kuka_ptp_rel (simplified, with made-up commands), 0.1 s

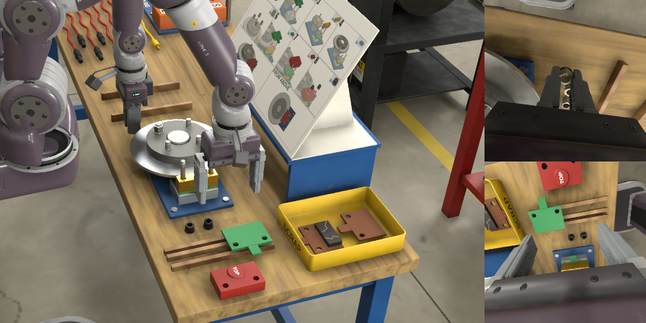R joints 16 6 45 99 0 29 -104, 375 -279 161, 0 0 -100, -100 4 0, 94. L joints -9 23 47 108 1 1 4, 325 145 46, 0 0 -100, 6 100 0, 19. Torso joints 750. Base. Camera -112 -1325 1070, 35 72 -59, 91 -40 6

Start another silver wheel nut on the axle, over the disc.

R: PTP_REL {A1 -0.01, A2 0.06, A3 -0.03, A4 -0.08, A5 -0.01, A6 0.07, A7 0.01}
L: PTP_REL {A1 -0.89, A2 -3.46, A3 -0.30, A4 0.54, A5 0.50, A6 3.21, A7 9.99}
L: GRIP(0.5)
